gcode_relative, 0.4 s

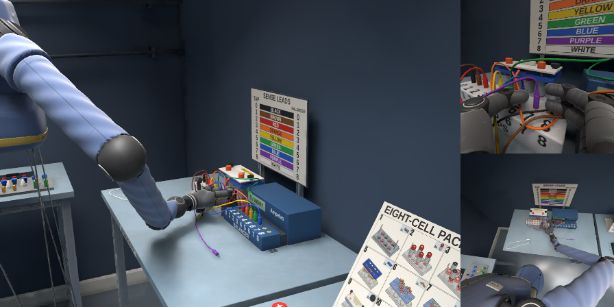R 781 -223 80, 89 45 -6, 45 -89 -1, 26, tips 0 -26 159, 15 22 160, -15 25 160. Base. Camera 89 -1854 690, 39 89 -25, 91 -41 -2

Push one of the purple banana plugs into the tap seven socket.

G91 G1 X-25.4 Y-10.8 Z-2.2 A0.0 B0.0 C0.0 S22.7
M100 (thumb) 0.0 3.0 -0.2
M100 (middle) 0.0 -2.0 -0.1
